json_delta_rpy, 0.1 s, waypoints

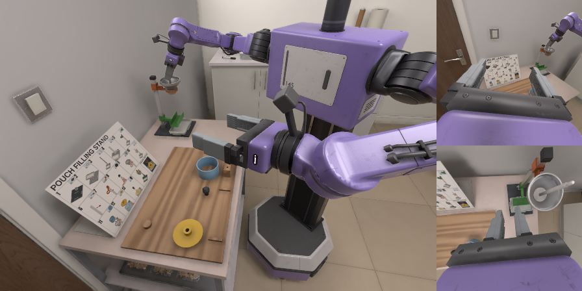R 348 -564 383, 22 -43 -88, -68 -71 17, 25. L 546 80 488, 27 -96 -7, -96 -26 -14, 94. Base. Camera 733 351 710, -45 -65 -62, -79 61 -6

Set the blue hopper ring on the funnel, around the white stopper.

{"right": {"position": {"x": 14.4, "y": 28.2, "z": -26.5}, "rotation": {"roll": -0.4, "pitch": 1.5, "yaw": 1.1}}, "left": {"position": {"x": 0.6, "y": 0.6, "z": 0.0}}}
